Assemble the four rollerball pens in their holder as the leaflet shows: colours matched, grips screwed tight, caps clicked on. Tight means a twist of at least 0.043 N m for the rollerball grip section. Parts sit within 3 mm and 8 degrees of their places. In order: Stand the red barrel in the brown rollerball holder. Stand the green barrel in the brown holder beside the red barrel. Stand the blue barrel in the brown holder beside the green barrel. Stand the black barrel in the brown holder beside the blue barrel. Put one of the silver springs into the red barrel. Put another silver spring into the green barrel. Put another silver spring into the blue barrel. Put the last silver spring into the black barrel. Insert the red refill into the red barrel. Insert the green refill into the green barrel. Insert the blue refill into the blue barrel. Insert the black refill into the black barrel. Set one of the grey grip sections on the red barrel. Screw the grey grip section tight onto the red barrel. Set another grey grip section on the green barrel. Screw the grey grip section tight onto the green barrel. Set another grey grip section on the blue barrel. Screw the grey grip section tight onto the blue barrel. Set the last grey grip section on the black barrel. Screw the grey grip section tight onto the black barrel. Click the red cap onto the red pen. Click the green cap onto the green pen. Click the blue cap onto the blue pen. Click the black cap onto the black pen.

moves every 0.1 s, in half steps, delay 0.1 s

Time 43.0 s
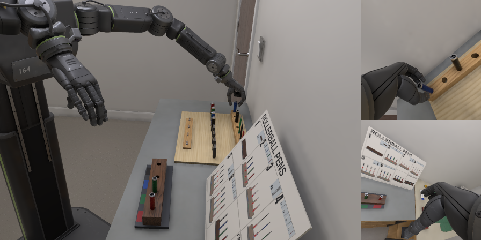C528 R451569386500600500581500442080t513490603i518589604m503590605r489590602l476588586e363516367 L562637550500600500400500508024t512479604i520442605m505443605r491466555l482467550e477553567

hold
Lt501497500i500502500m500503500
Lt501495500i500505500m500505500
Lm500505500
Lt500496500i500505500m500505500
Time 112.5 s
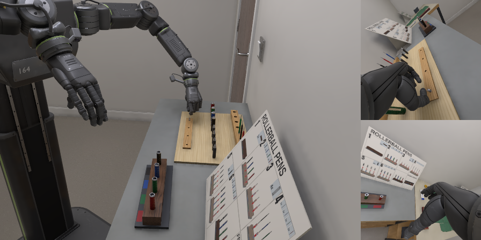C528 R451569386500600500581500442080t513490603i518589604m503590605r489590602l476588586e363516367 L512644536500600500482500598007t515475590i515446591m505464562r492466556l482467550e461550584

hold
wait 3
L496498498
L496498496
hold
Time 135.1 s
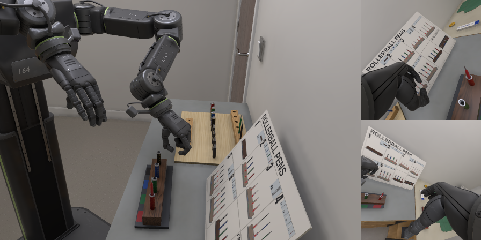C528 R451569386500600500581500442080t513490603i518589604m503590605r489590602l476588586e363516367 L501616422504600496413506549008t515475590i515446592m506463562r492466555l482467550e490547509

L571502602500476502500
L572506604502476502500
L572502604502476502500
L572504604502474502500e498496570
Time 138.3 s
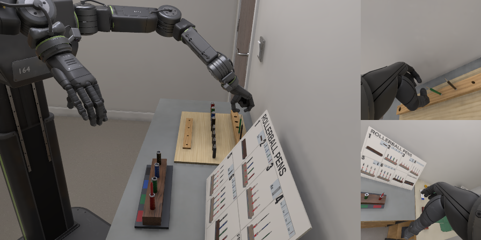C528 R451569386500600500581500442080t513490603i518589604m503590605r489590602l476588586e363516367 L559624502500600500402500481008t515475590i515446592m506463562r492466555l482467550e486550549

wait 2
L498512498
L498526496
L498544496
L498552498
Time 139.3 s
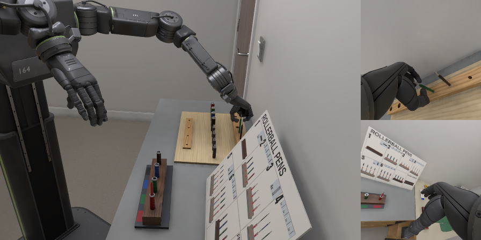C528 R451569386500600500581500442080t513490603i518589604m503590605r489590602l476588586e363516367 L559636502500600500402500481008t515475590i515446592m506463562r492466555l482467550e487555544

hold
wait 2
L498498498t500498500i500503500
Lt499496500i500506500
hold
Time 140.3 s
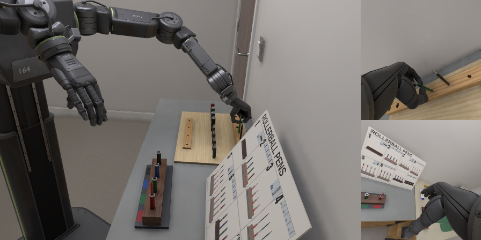C528 R451569386500600500581500442080t513490603i518589604m503590605r489590602l476588586e363516367 L559636502500600500402500481000t515471591i516455592m506463562r492466555l482467550e487555544

Lt500498499i500501499l500500499
Lt501496497i501504497m500500498r500500498l500500498
Lt501493496i501506496m500500497
Lt501494497i501505497r500500497l501500498
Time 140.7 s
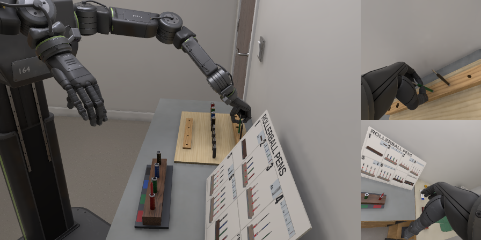C528 R451569386500600500581500442080t513490603i518589604m503590605r489590602l476588586e363516367 L559636502500600500402500481000t515470590i516455591m506463560r492466554l482467549e487555544

Lt500494497i501506497m500500497l501500498
Lt500494498r500500498
Lm500500497r500500498l500500498
Lr500500498l500500498
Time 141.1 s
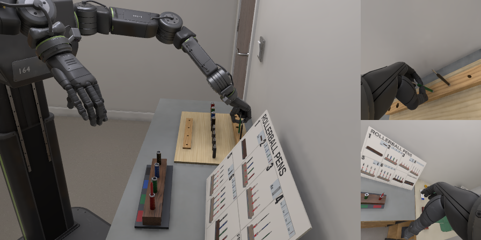C528 R451569386500600500581500442080t513490603i518589604m503590605r489590602l476588586e363516367 L559636502500600500402500481000t514470590i516455591m506463557r492466552l483467547e487555544

hold
L496496500m500500498r500500498l500500498
L496484500
L496470498
L496452496500502500500t501494497m500499498r499499498l500499499e500476508
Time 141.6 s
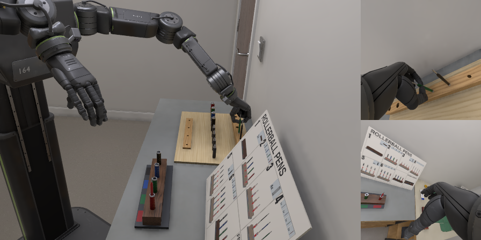C528 R451569386500600500581500442080t513490603i518589604m503590605r489590602l476588586e363516367 L559635502500600500402500482000t514470590i516455591m506463555r492466549l482467544e487555545

L489444491500506500500
L472446471500512502500
L453456450500516502500
L438466431500520500500
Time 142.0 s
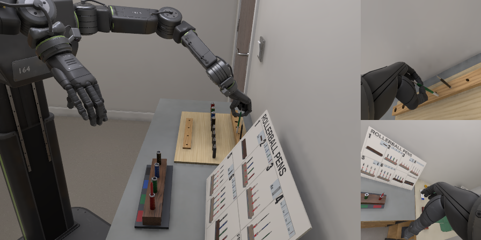C528 R451569386500600500581500442080t513490603i518589604m503590605r489590602l476588586e363516367 L556626499500600500401500486000t514470590i516455591m506462553r491465548l482466543e487550548

L430474420500524500500e505486490
L425478414500526500500
L423478414500526502500
L423478414500526502500
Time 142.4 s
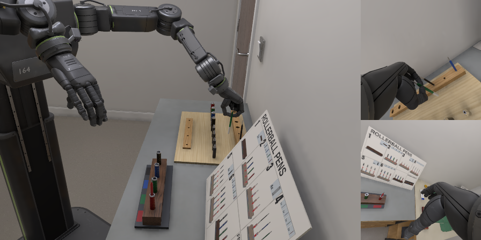C528 R451569386500600500581500442080t513490603i518589604m503590605r489590602l476588586e363516367 L545622485500600500400500500000t514470590i516455591m506462553r491465548l482466543e487548547

L423480414500524502500
L423482412500526500500e512490459
L423482412500526500500
L423482414500526500500
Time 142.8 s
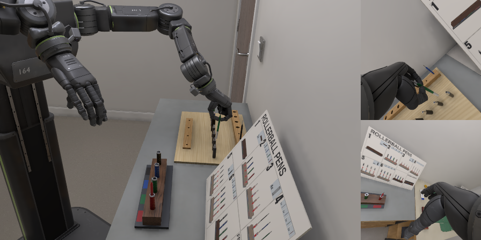C528 R451568386500600500581500442080t513490603i518589604m503590605r489590602l476588586e363516367 L531618469500600501401500515000t514470590i516455591m506462553r491465548l482466543e489546541

L423482414498524502500
L423484414498526502500e511496443
L423484414500526502500e509494439
L423482414500526500500e507492434
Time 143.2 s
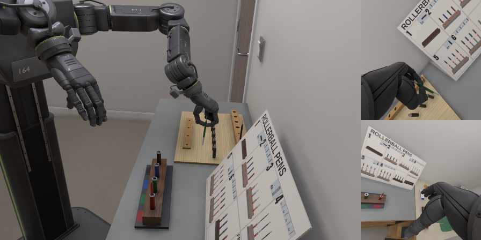C528 R451569386500600500581500442080t513490603i518589604m503590605r489590602l476588586e363516367 L518616454500600500405500531000t514470590i516455591m506462553r491465548l482466543e491545532

L423482414500526500500e504494432
L423482414498526500500e502494432
L423484414498524500500e498494426
L423484414498524500500e496496426
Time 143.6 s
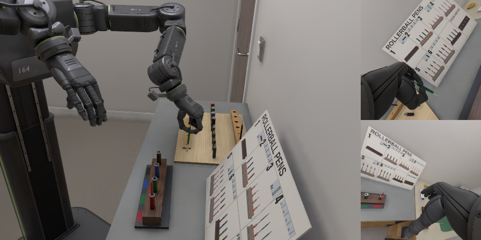C528 R451569386500600500581500442080t513490603i518589604m503590605r489590602l476588586e363515367 L505613438500600500411500545000t514470590i516455591m506462553r491465548l482466543e491544520

L424484416500524500500e492498422
L428482418500526500500e488496423
L430486422500524500500e486496427
L441496435498520500500
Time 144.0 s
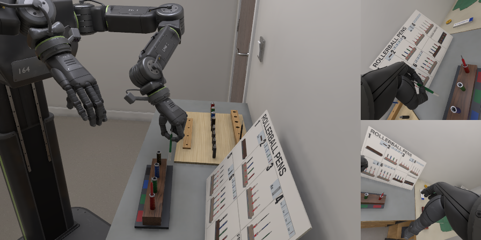C528 R451569386500600500581500442080t513490603i518589604m503590605r489590602l476588586e363516367 L492610423500600501419500558000t514470590i516455591m506462553r491465548l482466543e489543506

L453506448498516502500i501507496r500499499l500499499
L470518471498512502500
L485518487
L496514498
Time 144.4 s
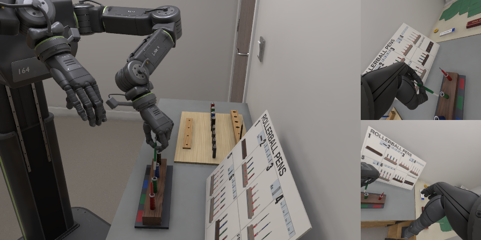C528 R451569386500600500581500442080t513490603i518589604m503590605r489590602l476588586e363516367 L484612415500600500424499565000t514470590i516456591m506462553r491465547l482465543e488545500

hold
hold
L498500502
hold
hold
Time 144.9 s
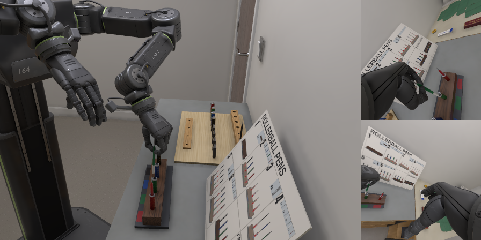C528 R451569386500600500581500442080t513490603i518589604m503590605r489590602l476588586e363516367 L484613414500600500425500566000t514470590i516456591m506462553r491465547l482465543e487546500

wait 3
L500498504
hold
hold
L500500504
hold
hold
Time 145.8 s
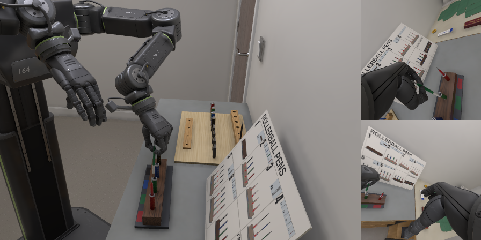C528 R451569386500600500581500442080t513490603i518589604m503590605r489590602l476588586e363516367 L484613415500600500425500566000t514470590i516456591m506462553r491465547l482465543e488546500

L500506498500500498500
L502514496
L502522496498500496500
L500524500
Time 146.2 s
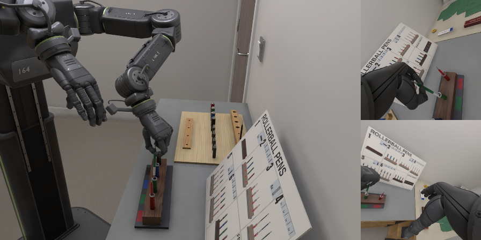C528 R451569386500600500581500442080t513490603i518589604m503590605r489590602l476588586e363516367 L484615414501600500425501566000t514470590i516456591m506462553r491465547l482465543e487547499

L498534504496500496500
L496542506496500496500e498522496
L494550506496500494500
L494552504496500494500
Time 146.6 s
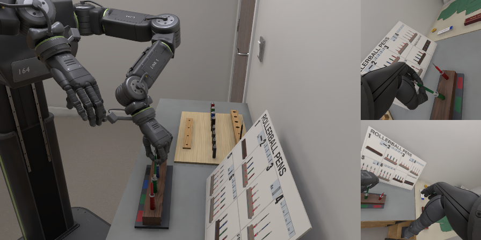C528 R451569386500600500581500442080t513490603i518589604m503590605r489590602l476588586e363516367 L484623414503600498425504566000t514470590i516456591m506462553r491465547l482465543e487551499

L494544504496500496500
L496532504496500496500
L498518504
hold
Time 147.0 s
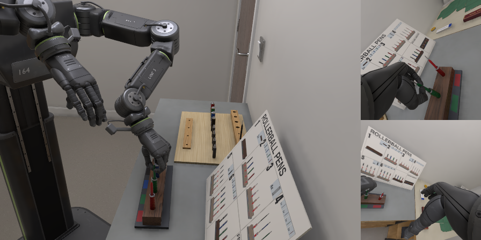C528 R451569386500600500581500442080t513490603i518589604m503590605r489590602l476588586e363516367 L484629414505600496425507566000t514470590i516456591m506462553r491465547l482465543e486556498

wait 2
L498496502t501495498i501505497r500499500
Lt500498499i500502499r500499500
L500494502t500501500i500499500r500501500
L500492502t500502500r500501500
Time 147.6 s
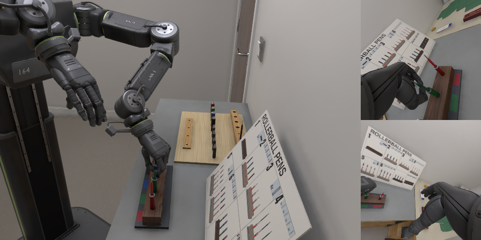C528 R451569386500600500581500442080t513490603i518589604m503590605r489590602l476588586e363516367 L484629414506600495425507566000t514470590i516455592m506462553r492464547l482465543e486556498

L500482502t500502500i500498500
L498470502t500503500i500498500
L498452502t500505500i499493500m500500501r500500501l500501501
L500438504i499493500m500501505r500502502e507458510
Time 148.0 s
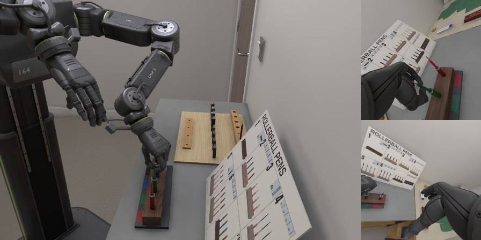C528 R451569386500600500581500442080t513490603i518589604m503590605r489590602l476588586e363516367 L484626414506600495425507566003t514473590i516453592m506462553r492465547l482465543e487554499

L513436511500494500500t500501501m500502506r500501505l500501503
L527448523500488502500m500501506
L548470538500480502500t500499500m500500505r500500503l501501505
L567486551502476502500r500500502
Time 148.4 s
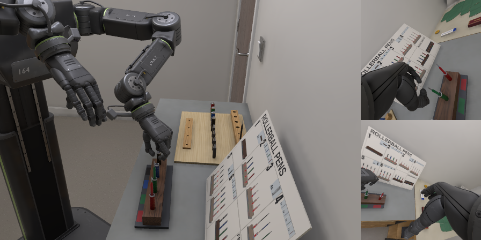C528 R451569386500600500581500442080t513490603i518589604m503590605r489590602l476588586e363516367 L487616416505600495422507562007t514475591i515447592m506464559r492466552l482466545e488548503

L581500562502470502500r500500502l500500503e510496548
L592504569502468502500l500500501e511494550
L596506571500466502500r500500502l500500501e507496550
L596504571500466502500
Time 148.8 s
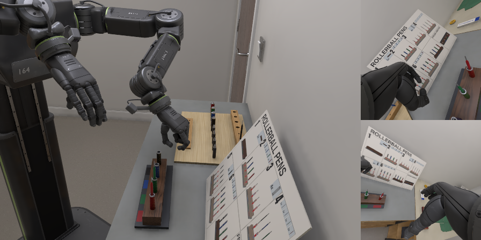C528 R451569386500600500581500442080t513490603i518589604m503590605r489590602l476588586e363516367 L502616427504600497412505548007t514475590i515446592m506463562r492466554l482467549e490547512

L596504571500466502500r500500502
L594506573502466502500r500500501l500500501
L596506573502466502500e502502532
L596504573502466502500m499500501
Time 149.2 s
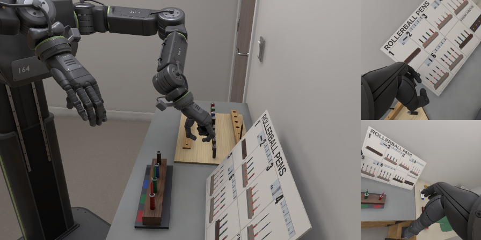C528 R451569386500600500581500442080t513490603i518589604m503590605r489590602l476588586e363516367 L519617439503600498404503528007t514475590i515446592m506463562r492466555l482467550e491548520

L596504571500466502500
L594504571500466502500
L594504571500466502500
L594504569502468500500e500506498
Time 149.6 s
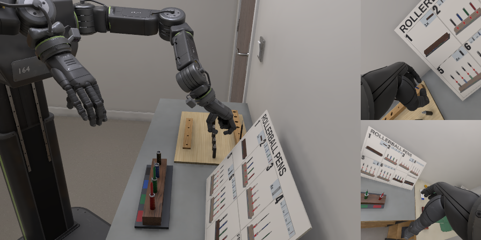C528 R451569386500600500581500442080t513490603i518589604m503590605r489590602l476588586e363516367 L536618452501600499400501508007t514475590i515446592m505463562r492466555l482467550e491549524

L588506566502470500500e500508492
L577508558502472500500e499508484
L561516547502476500500
L542524534502480500500
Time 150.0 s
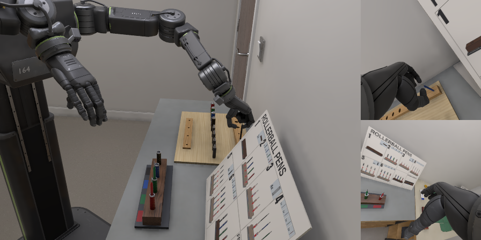C528 R451569386500600500581500442080t513490603i518589604m503590605r489590602l476588586e363516367 L552619463500600500401500490007t514475590i515446592m505463562r492466555l482467550e491550523

L523526519
L508522508500494498500
L500512502
L498506500
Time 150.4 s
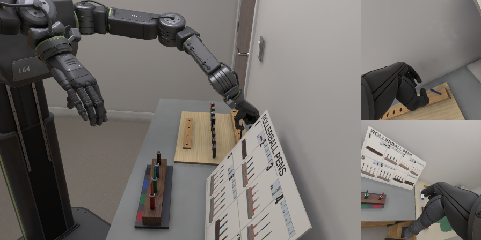C528 R451569386500600500581500442080t513490603i518589604m503590605r489590602l476588586e363516367 L556624466500600500402500482007t514475590i515446592m505463562r492466555l482467550e491553520

L496502500
hold
hold
hold
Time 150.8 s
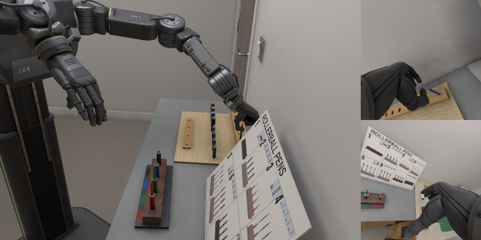C528 R451569386500600500581500442080t513490603i518589604m503590605r489590602l476588586e363516367 L556625466500600500402500482007t514475590i515446592m505463562r492466555l482467550e491553520

hold
hold
L496498500
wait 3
L498512500
L498526500
L498544502
L498552502
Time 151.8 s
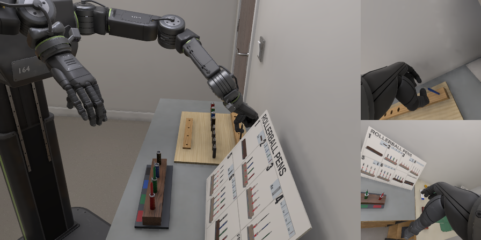C528 R451569386500600500581500442080t513490603i518589604m503590605r489590602l476588586e363516367 L556628466500600500402500482007t514475590i515446592m505463562r492466555l482467550e490556519

L498548502
L498534500500500500500
L498518500
hold
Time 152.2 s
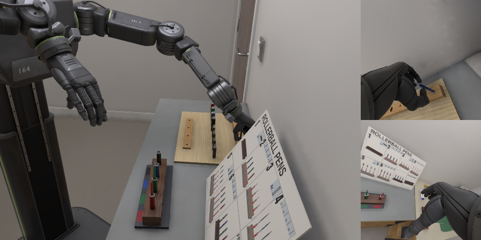C528 R451569386500600500581500442080t513490603i518589604m503590605r489590602l476588586e363516367 L556636466500600500402500482007t514475590i515446592m505463562r492466555l482467550e489560516

hold
hold
Lt500498500i500503500
Lt500496500i500505500
hold
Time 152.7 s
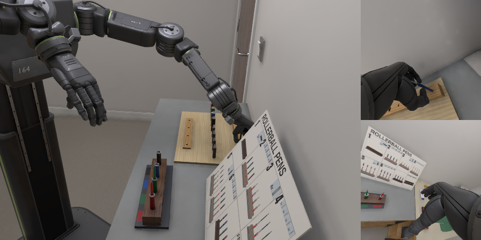C528 R451569386500600500581500442080t513490603i518589604m503590605r489590602l476588586e363516367 L556636466500600500402500482005t514474590i515448592m505463562r492466555l482467550e489560516

Lt500497500i500505500
Li501505500
Lt500498500i501505500
Lt500497500i501506499
